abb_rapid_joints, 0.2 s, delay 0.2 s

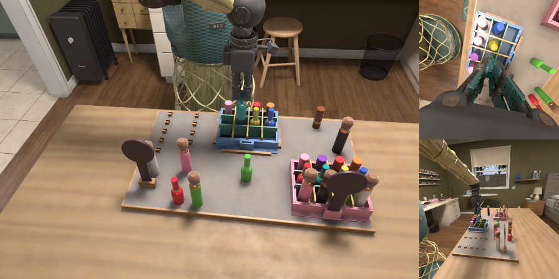R joints 131 24 56 109 -57 -67 -7, 653 0 173, 0 0 -100, 96 -27 0, 11. Torso joints 540. Camera 1295 -151 679, -69 6 -72, 13 99 -5
MoveAbsJ [131.3,23.7,55.9,109.4,-56.6,-66.9,-7.3], vmax, fine, tool0;
g_MoveTo 11.4;
Set_torso [539.8];

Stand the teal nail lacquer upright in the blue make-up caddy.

MoveAbsJ [130.9,23.5,55.5,109.6,-57.2,-66.2,-7.0], vmax, fine, tool0;
g_MoveTo 9.4;
